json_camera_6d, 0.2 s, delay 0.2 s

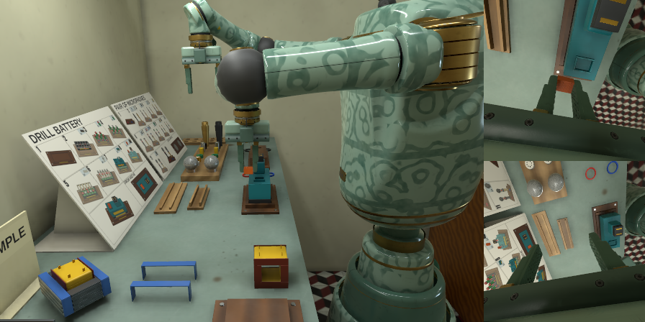R -113 -215 1038, 4 96 29, 100 -2 -5, 73. L 17 16 912, 3 96 29, 100 -1 -8, 23. Base. Camera 1198, -3 -96 -29
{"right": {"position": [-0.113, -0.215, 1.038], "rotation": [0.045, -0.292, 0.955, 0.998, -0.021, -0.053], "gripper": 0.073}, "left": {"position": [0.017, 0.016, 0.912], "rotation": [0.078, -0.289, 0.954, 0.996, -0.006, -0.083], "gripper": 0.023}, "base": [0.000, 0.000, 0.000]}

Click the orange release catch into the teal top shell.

{"right": {"position": [-0.113, -0.215, 1.038], "rotation": [0.045, -0.292, 0.955, 0.998, -0.021, -0.053], "gripper": 0.073}, "left": {"position": [0.046, 0.013, 0.934], "rotation": [0.053, -0.289, 0.956, 0.998, -0.019, -0.061], "gripper": 0.000}, "base": [0.000, 0.000, 0.000]}
